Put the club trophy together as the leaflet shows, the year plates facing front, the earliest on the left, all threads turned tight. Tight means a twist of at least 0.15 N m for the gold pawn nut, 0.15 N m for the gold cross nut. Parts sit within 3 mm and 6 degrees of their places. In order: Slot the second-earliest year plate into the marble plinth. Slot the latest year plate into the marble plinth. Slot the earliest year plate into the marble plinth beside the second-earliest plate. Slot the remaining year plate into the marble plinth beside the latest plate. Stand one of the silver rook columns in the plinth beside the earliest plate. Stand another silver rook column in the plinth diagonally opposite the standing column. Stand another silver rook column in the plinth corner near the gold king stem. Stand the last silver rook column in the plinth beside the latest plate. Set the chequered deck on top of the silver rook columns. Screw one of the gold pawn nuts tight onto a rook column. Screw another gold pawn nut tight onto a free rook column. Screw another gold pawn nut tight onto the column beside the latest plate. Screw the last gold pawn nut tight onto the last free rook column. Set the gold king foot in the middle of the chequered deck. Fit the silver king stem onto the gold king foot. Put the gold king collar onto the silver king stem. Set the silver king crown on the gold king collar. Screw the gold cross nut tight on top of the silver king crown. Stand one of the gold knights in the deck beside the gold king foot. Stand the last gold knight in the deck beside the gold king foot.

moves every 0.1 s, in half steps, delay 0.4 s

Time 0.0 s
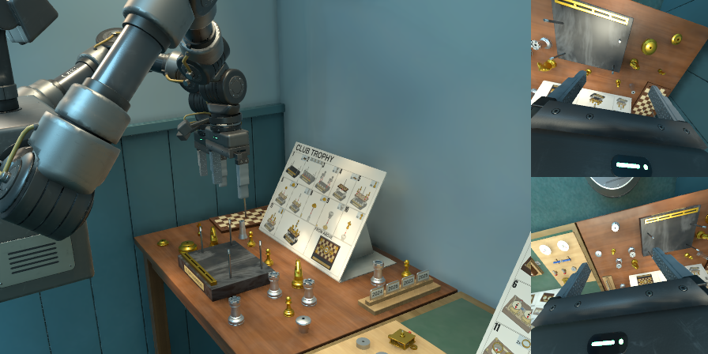C517 R480592525500600500449500586110e473487468 L462611603500600500449500586110e404524616

hold
L502496498500504500500
L508492496500512500500
L516484491500528500500
L523474487500544500500
L529466483500554500500
L533464482500558500500
L533464482500562500500e524468463
L533466482500562500500e524468461
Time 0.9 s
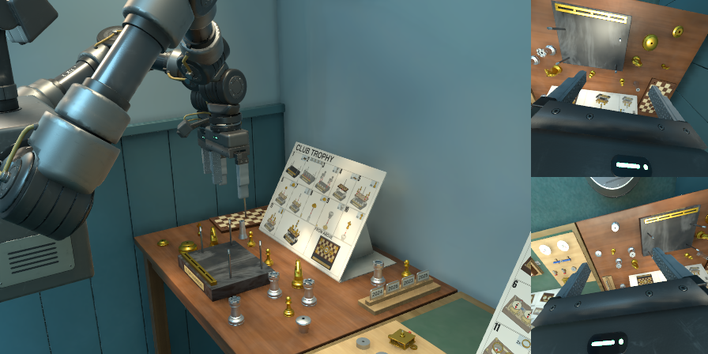C517 R480592525500600500449500586110e473487468 L464608602500600500461500592110e405522614

L533464482500560500500e522470461
L531466483500556500500e522474461
L525472485500546498500
L518482491502532498500
L508490496500518500500
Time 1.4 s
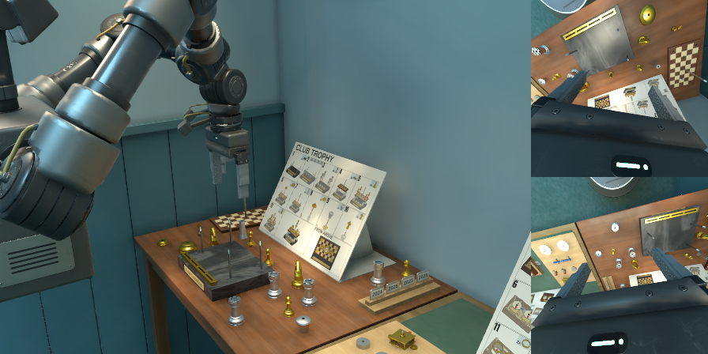C517 R480592525500600500449500586110e473487468 L472599597500600500515500599110e412515606

hold
L500498500
hold
L500500500
B503500505
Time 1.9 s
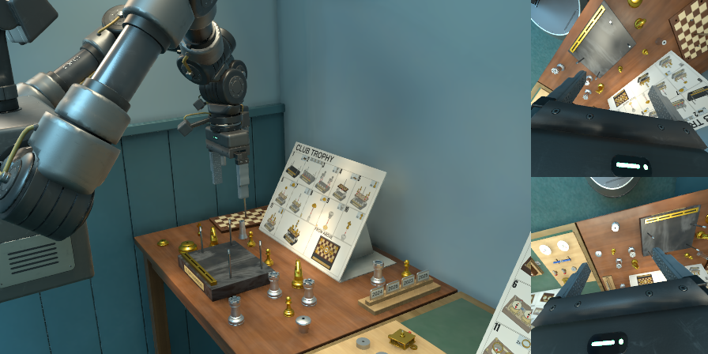C517 R480592525500600500449500586110e473487468 L477594594500600500545500589110e416510599

B510500517
B520501534
R502502508 L500504508 B528501550
B535502561
B538502566
L498500502 B540502568
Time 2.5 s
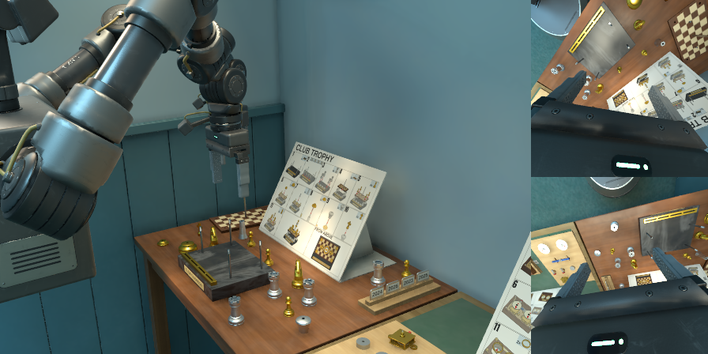C517 R480591527500600500447500585110e475487471 L476593597500600500543500590110e415510600

R496498498 B537502564
B532502556
B525501544
R500498496 B516501526
L502496492502500500500
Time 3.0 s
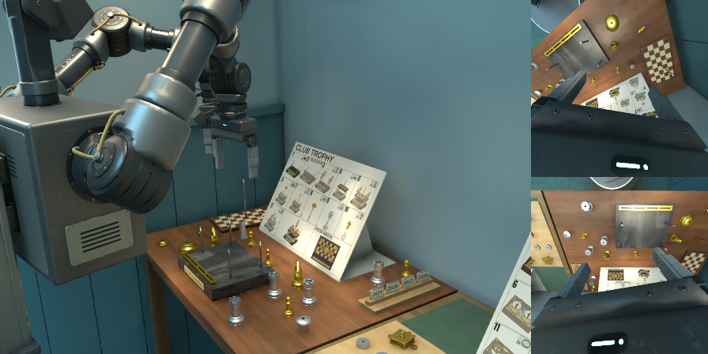C517 R481592561500600500430500571110e488487504 L462594628500600500522500598110e401510617

L504494490
R502498490
hold
hold
R500502504500502500500
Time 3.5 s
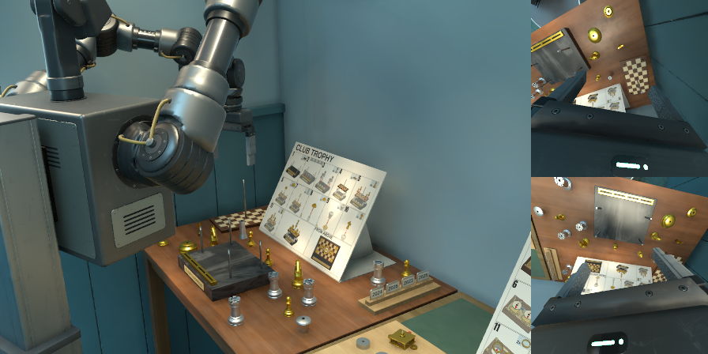C517 R477592582500600499420500561110e492487526 L449594646500600499508501600110e390510626

R508506496500510500500
R517510487500520500492
R531520479500538500500e542518496
R545530474500554500486e568530493
R553536472500562500500e584542490
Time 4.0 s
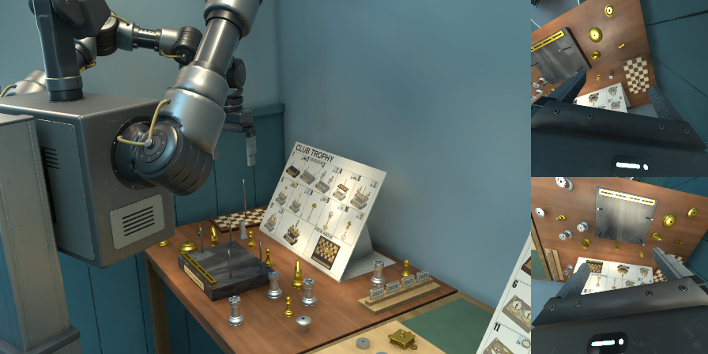C517 R478592580500600500421500561110e493487525 L450594644500600500508500600110e391510625

R557536469500566500495e585546486
R555536468500566500500e581550484
R553534468500564500494e573550483 L500498498
R551534468500564498500e561542479
R553536470500566498494
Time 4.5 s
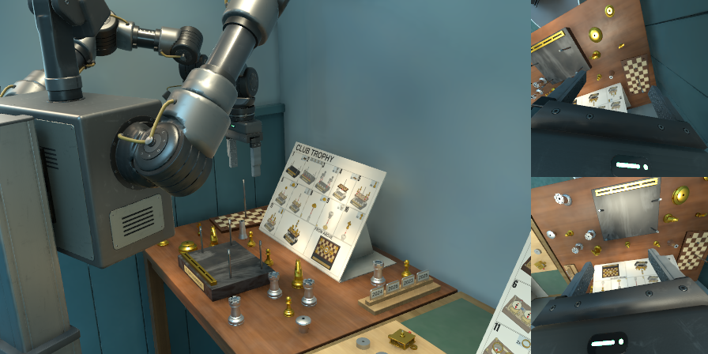C517 R486598575500600500449500586096e506493523 L450594644500600500508500600110e391510625

R553536470500566500500e559548473
R553536470500566500494e559548469
R555536468500566500500
R553536468500566500494
R553536468500566500500e545542466
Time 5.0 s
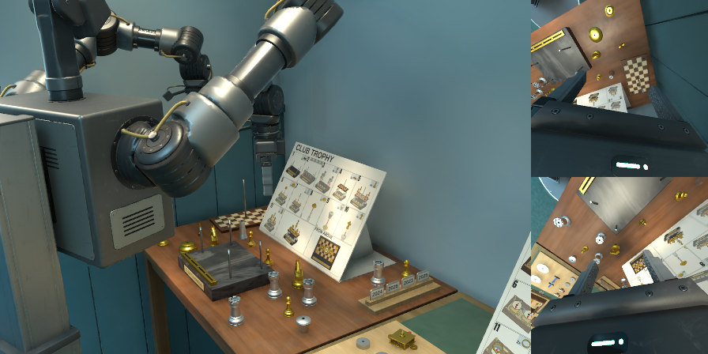C517 R501607566500600500507500600079e524505518 L450594644500600500508500600110e391510625

R553536470500566500494e546550462
R553536470500566500500e540548464
R555536468500566498494e536544462
R555534468500564498500e536552460
R553536468500566500494e534554458
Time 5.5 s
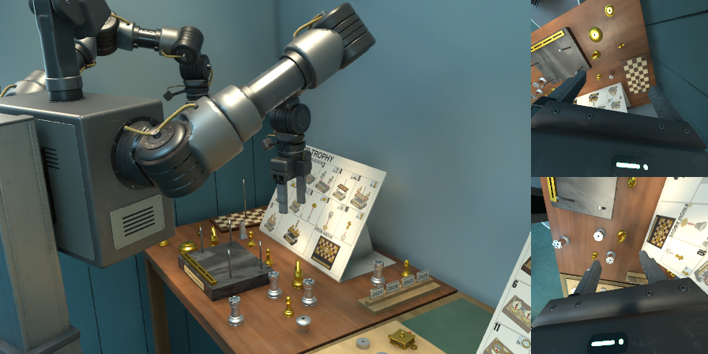C517 R515617558500600500563500578067e538516509 L450593644500600500508500600110e391510625

R553536470500566500500
R555536470500566500494
R553536468500566500500
R553536468500566498494
R553536468500566498500
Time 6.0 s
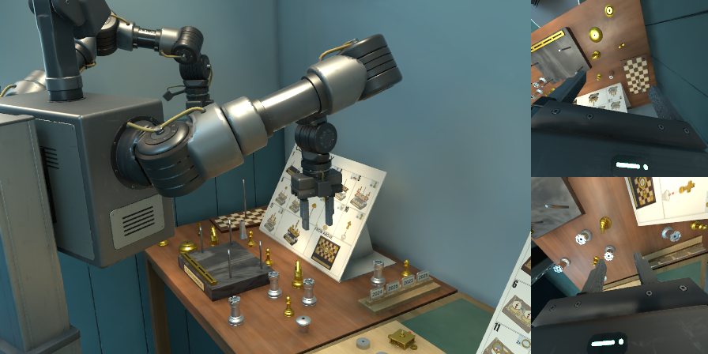C517 R529626550500600500596500529049e548530498 L450594644500600500508500600110e391510625

R553536470500566500495
R555536470500566500500e511526467
R553536470500564498494
R551534472500562498500
R547532472500558500500
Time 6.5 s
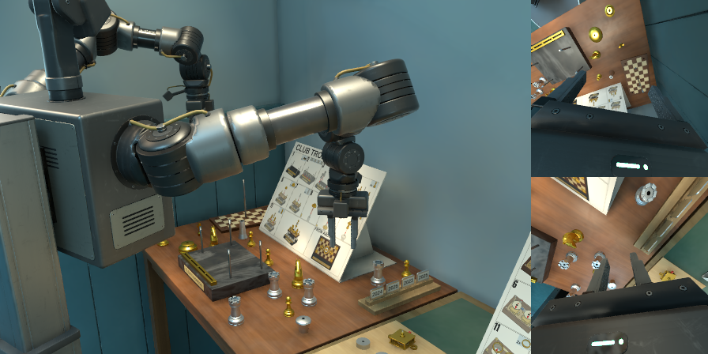C517 R543636542500600500595500469037e553539488 L450594644500600500508500600110e391510625

R537524478500546500500
R523516485500530500500
R510506494500514498500
R502500500500504498497
R500498502500500500497
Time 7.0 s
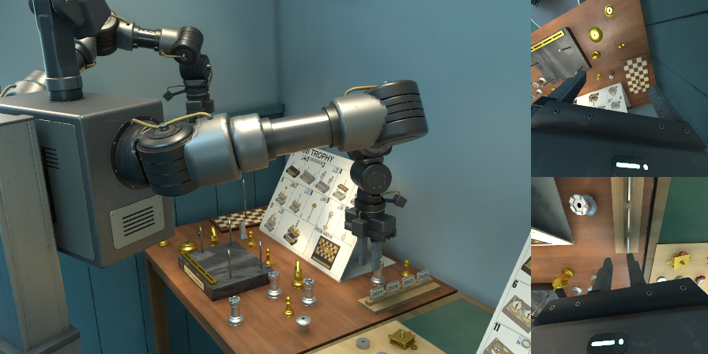C517 R557645534500600500562500421026e555547480 L450594644500600500508500600110e391510625

R500500500500500500497
hold
hold
hold
hold
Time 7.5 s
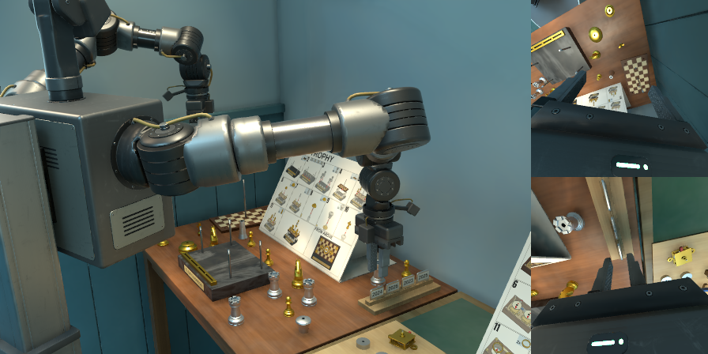C517 R560647532500600500550500413026e556548479 L450594644500600500508500600110e391510625

R498514498
R498530496e504528494
R498548496
R500556498
R500546500
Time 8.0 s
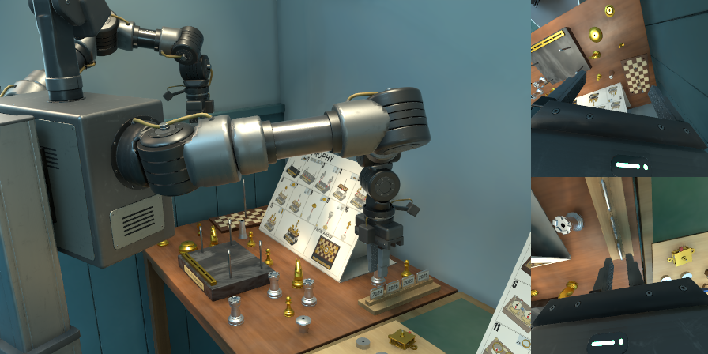C517 R560648532500600500550500413023e556549479 L450594644500600500508500600110e391510625

R500530500502500500477
R498512500
hold
R500500500
R500498500
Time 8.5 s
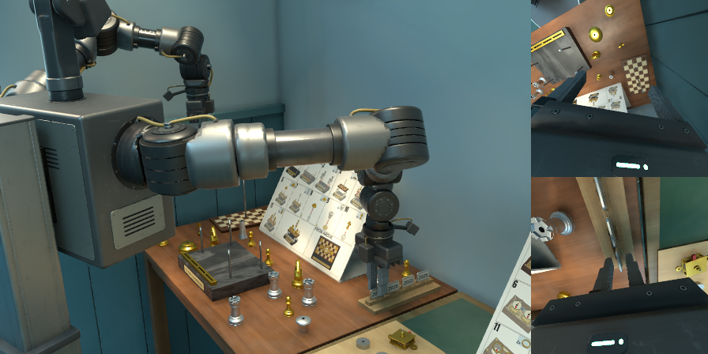C517 R560659531500600499550500413023e556557480 L450594644500600500508500600110e391510625

R500486500
R500470500500502500500
R496454502500508500500
R486444505500518500500
R457442516500532500500
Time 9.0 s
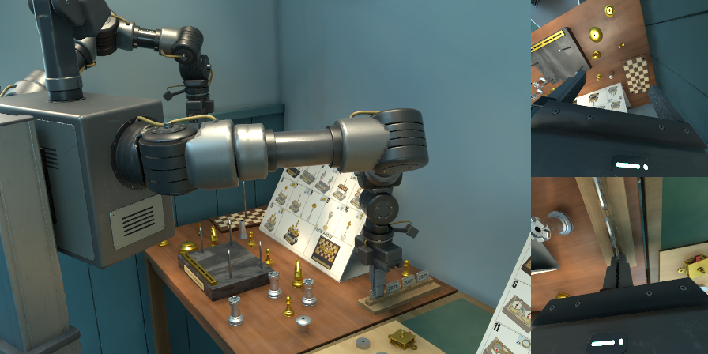C517 R559660531500600500550500413002e556558480 L450594644500600500508500600110e391510625

R427452527498542500500
R406470536498542500500e494482546
R398486541500538502500e491490558
R394496541500536502500
R394500539500538502500
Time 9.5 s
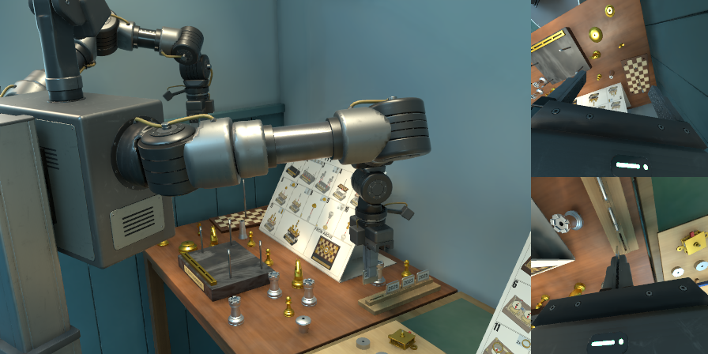C517 R551646534501600500530500405002e556551480 L450593644500600500508500600110e391510625

R396498539500538500500
R396498539500538500500
R394498541500538500500e468498592
R394500541500540502500e456498596
R396500539500540502500e448484596
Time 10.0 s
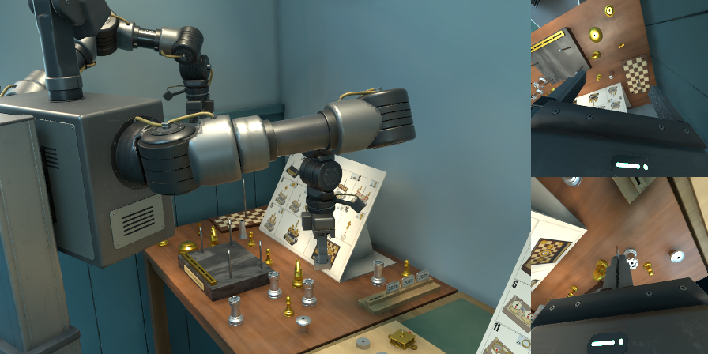C517 R527645544500600500500500400002e554550493 L450594644500600500508500600110e391510625

R396500539500540502500e440484597
R396496539500538500500e434492595
R394498539500538500500e428504591
R394498541500538500500e424508586
R394500541500540502500e421508578
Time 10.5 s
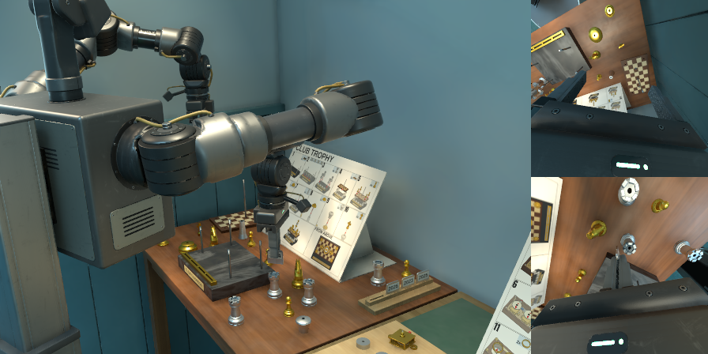C517 R499644554500600500465500406002e544550518 L450594644500600500508500600110e391511625

R394500539500538502500e411494574
R396500539500536500500e403484570
R400506539500536500500e403498562
R407516534502536500500
R435522525502532502500
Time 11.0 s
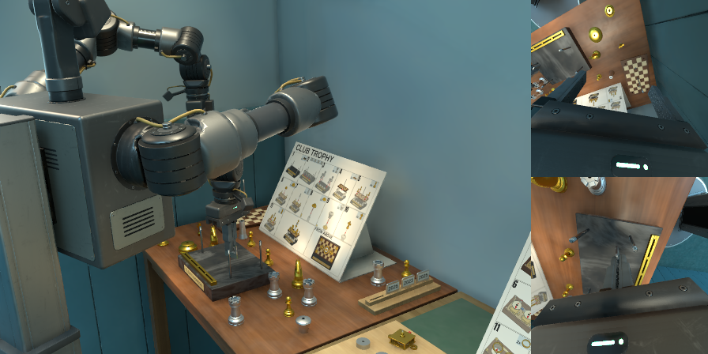C517 R471644565500600500435500424002e524550542 L450594644500600500508500600110e391511625

R468524511500524502500
R492514504500514500500
hold
hold
hold
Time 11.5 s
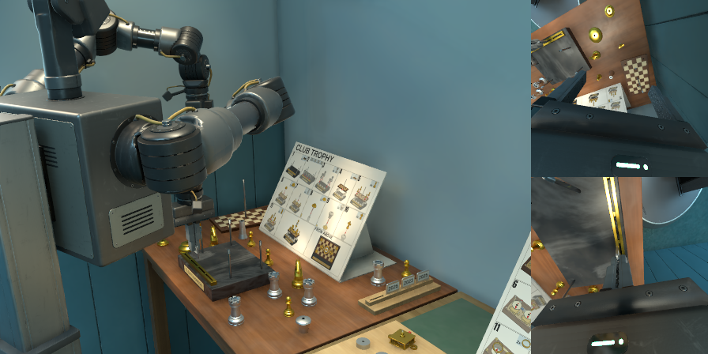C517 R449648573500600500415500447002e502552557 L450594644500600500508500600110e391510625

hold
hold
hold
hold
hold
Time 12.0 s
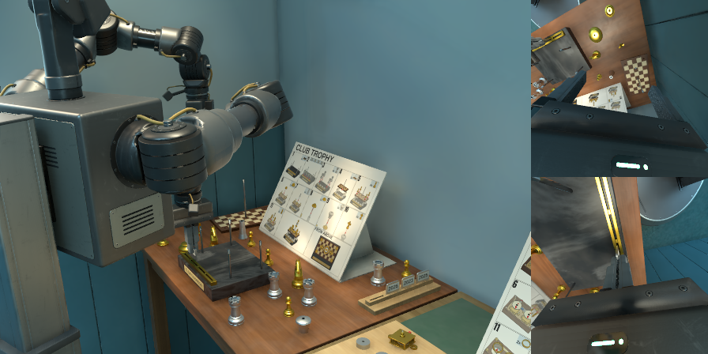C517 R449649574500600500413500450002e501553557 L450594644500600500508500600110e391510625

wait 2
R500502498
R500506498
R498510500
R498512500
R498512500
R500512500
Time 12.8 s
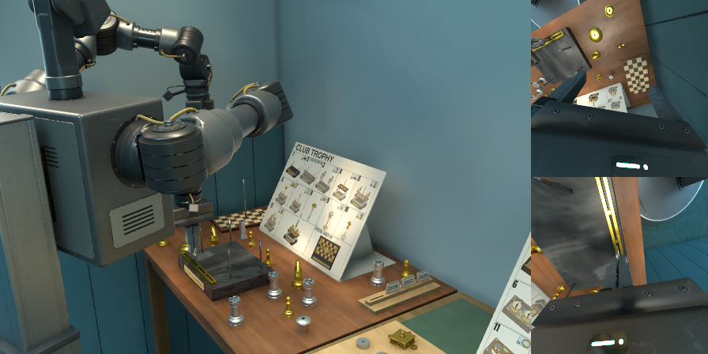C517 R449649573500600500413500450002e501554557 L450594644500600500508500600110e391510625

R500512500
R500510500500502502500
R500510500
R500510498
R500508498
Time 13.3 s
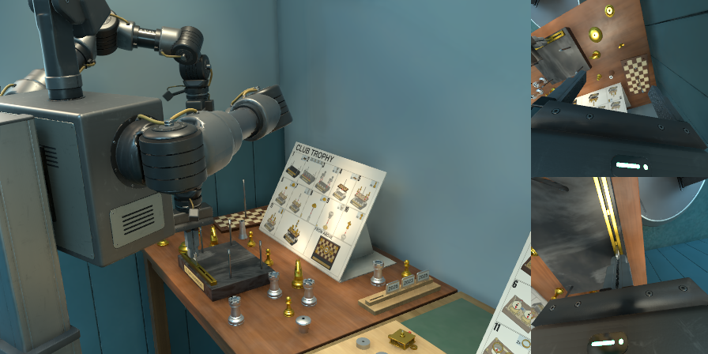C517 R449652574500600500413500450002e500556558 L450594644500600500508500600110e391510625

hold
hold
R500502500500500500515
hold
hold
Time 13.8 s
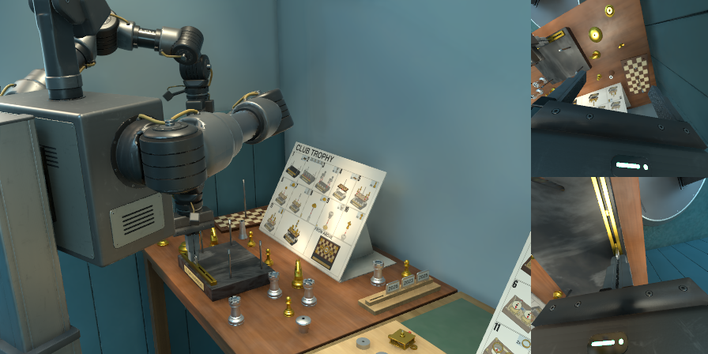C517 R449655573500600500413500451002e501558557 L450594644500600500508500600110e391510625

hold
R500492500
R500476500
R504452498500492500500
R514426495500478500500e517430487
R540420488500466500500
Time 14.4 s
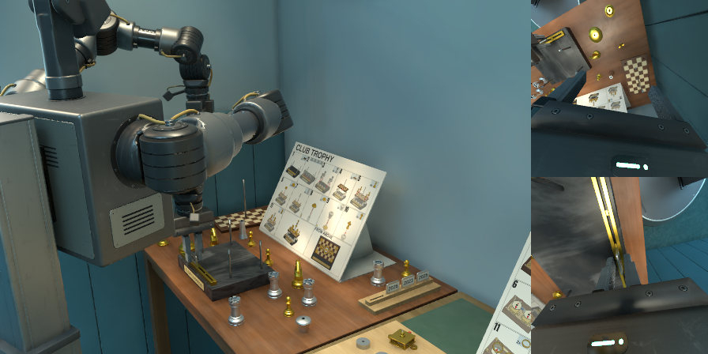C517 R449655574500600500413500451017e501558557 L450594644500600500508500600110e391510625

R567432479500460500500
R589458472500460500503
R601484469500464500500
R607496469500466500500
R607502469500466500500
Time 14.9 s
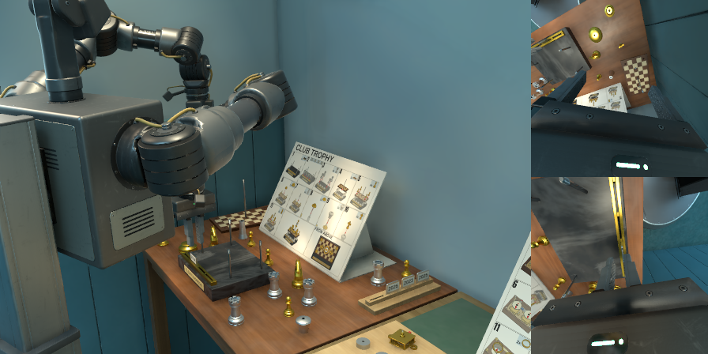C517 R454639572500600500423500436017e508543552 L450594644500600500508500600110e391511625

R605502467500468500500e573492427
R605502467500468498500
R605502467500468498500
R605502469500466500500
R607502469500466500500
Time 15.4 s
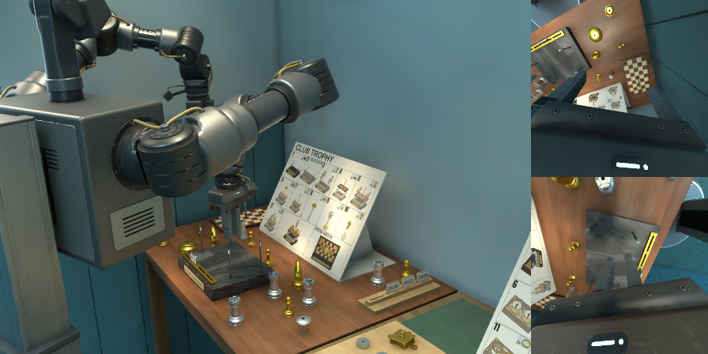C517 R478636565499600500445500416020e526541538 L450594644500600500508500600110e391511625

R605502467500466500500e544496418
R605502467500468498500e537494422
R605500469500466498500e531496427
R605500469500466498503e527500429
R603502469500466500500e521500435
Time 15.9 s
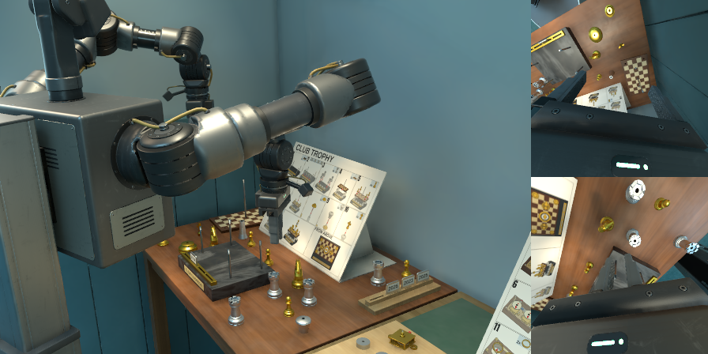C517 R506636556499600500472500404020e543540516 L450594644500600500508500600110e391510625

R605502467500466500500
R607500469500466498500
R605502469500468498500
R605506469500468498500e512518457
R597518472500466500500
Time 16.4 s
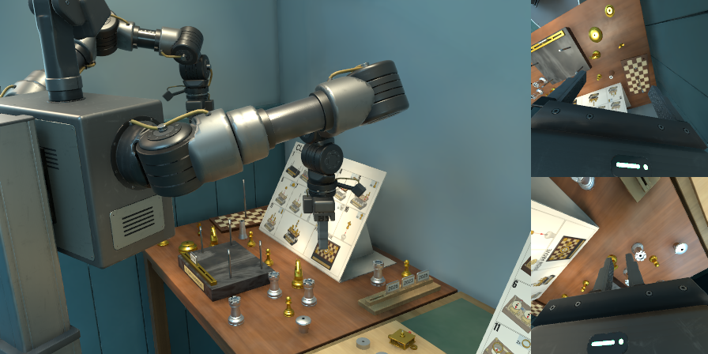C517 R533637548499600500502500400023e551539497 L450594644500600500508500600110e391510625

R589536474500464500500e509536482
R565544481500466498500e508540490
R536544488500472498500
R510530498500482498500
R500514500
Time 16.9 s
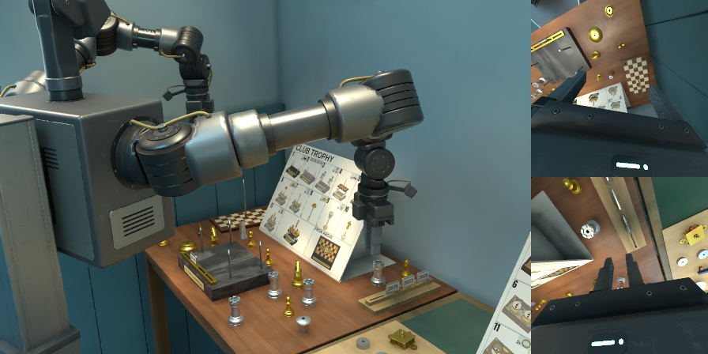C517 R561639540499600500532500405023e554543485 L450593644500600500508500600110e391510625

hold
hold
hold
hold
hold
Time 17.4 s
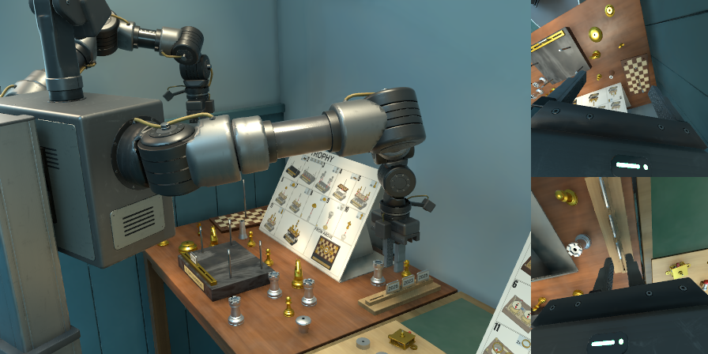C517 R570648537500600500550500414023e555549485 L450594644500600500508500600110e391510625

hold
R500514500
R502532502
R502550502
R500556502
R498546500
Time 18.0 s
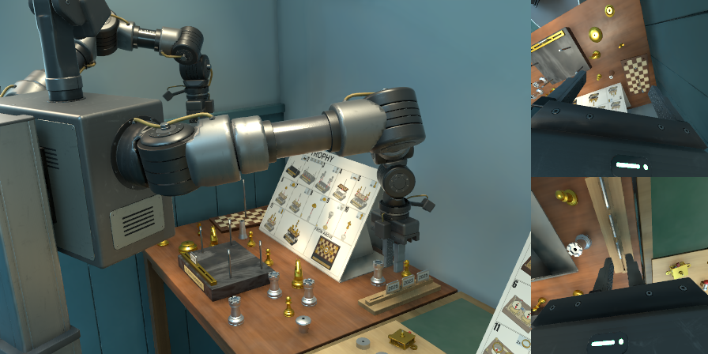C517 R570648537500600500550500414023e555549485 L450594644500600500508500600110e391510625

R498530500500500500477
R500512500
R500504500
hold
hold
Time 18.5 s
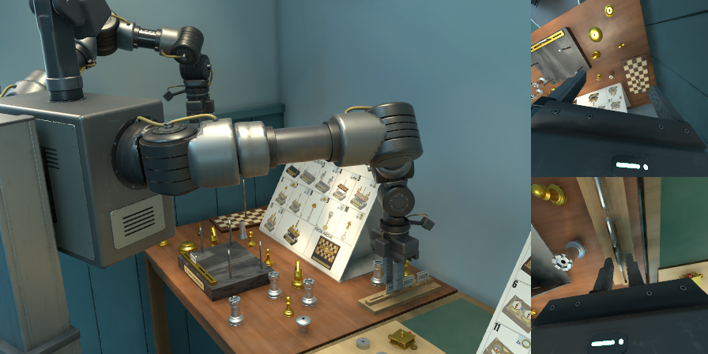C517 R570660537500600500550500414023e555556487 L450594644500600500508500600110e391510625

hold
R500498500
R500486500
R500470500500502500500
R498454500500508500500
R490444496500516500500
R464436494500530500500
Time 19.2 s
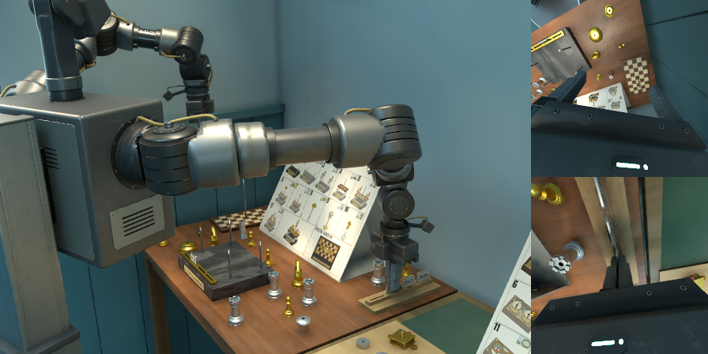C517 R570661537500600500550500413002e555558488 L450594644500600500508500600110e391510625

R435438489500542500500e501462470
R409456484500542500500e501474472
R397478483500538502500
R391494481498536502500
R389500481498538502500
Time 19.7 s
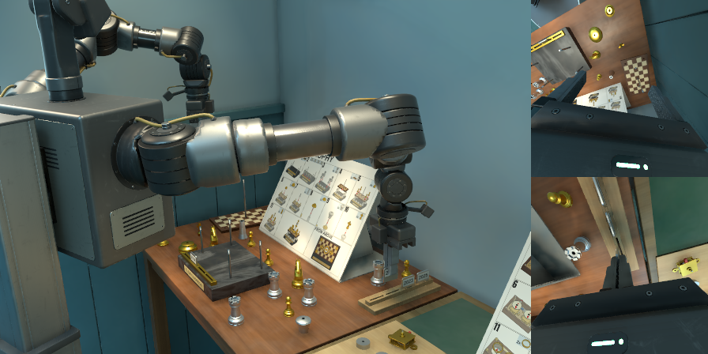C517 R567648537500600500539500408002e556551483 L450594644500600500508500600110e391510625

R387500485500538502500
R385500489500538502500e496498536
R386500493500538502500
R386498501498540502500
R388498513498540502500
